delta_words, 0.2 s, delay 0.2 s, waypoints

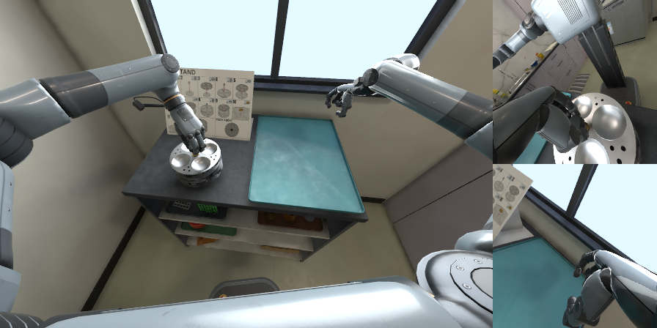R 346 367 582, -17 99 -2, -15 0 99, 22, tips 17 20 107, 26 73 109, 6 43 74, -13 40 67. L -183 400 412, 0 100 1, -74 -1 67, 21, tips 25 -28 123, 25 -67 124, 6 -63 123, -14 -43 56. Base. Head -5 50. Camera 545, 0 77 64, 100 0 0

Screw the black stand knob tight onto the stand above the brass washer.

R right 0 tipaway 0 open 1t500500500i500500500m500500500r500500500 L left 1 down 2 tipaway 0 close 15t498492498i500505499m500503499r500500500 B500500500
